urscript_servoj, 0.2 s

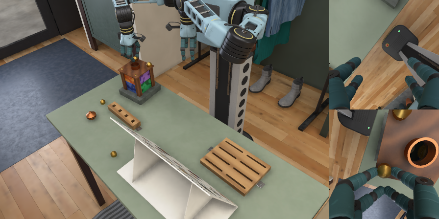R joints 82 68 -79 130 -91 96 -142, 371 -230 165, 1 -1 -100, 92 40 0, 19, tips 18 -17 131, 19 18 131, -19 6 127, -19 -6 127. L joints 99 29 -74 135 -70 98 -33, 252 52 251, 0 0 -100, -78 -63 0, 79, tips 19 48 131, 19 -48 131, -19 -48 131, -19 48 131. Torso joints 724. Base. Camera 988 817 895, -44 -59 -67, -75 66 -10
servoj([1.4313, 1.1839, -1.3716, 2.2697, -1.5804, 1.6668, -2.4716]) # right
rq_move(212) # right
set_thumb([0.018, -0.017, 0.131]) # right
set_index([0.019, 0.018, 0.131]) # right
set_middle([-0.019, 0.006, 0.127]) # right
set_ring([-0.019, -0.006, 0.127]) # right
servoj([1.7227, 0.5053, -1.2963, 2.3535, -1.2257, 1.7190, -0.5732]) # left
rq_move(74) # left
set_thumb([0.019, 0.048, 0.131]) # left
set_index([0.019, -0.048, 0.131]) # left
set_middle([-0.019, -0.048, 0.131]) # left
set_ring([-0.019, 0.048, 0.131]) # left
set_torso([0.724])
set_base([0.000, 0.000, 0.0000])

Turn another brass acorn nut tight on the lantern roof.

servoj([1.4340, 1.2057, -1.3745, 2.3043, -1.5656, 1.6682, -1.7768]) # right
rq_move(247) # right
set_thumb([0.019, -0.003, 0.126]) # right
set_index([0.019, -0.005, 0.121]) # right
set_middle([-0.019, -0.002, 0.123]) # right
set_ring([-0.019, 0.001, 0.123]) # right
servoj([1.7219, 0.5063, -1.2970, 2.3542, -1.2269, 1.7186, -0.5738]) # left
rq_move(73) # left
set_middle([-0.019, -0.049, 0.131]) # left
set_ring([-0.019, 0.049, 0.131]) # left
set_base([0.000, 0.000, 0.0003])
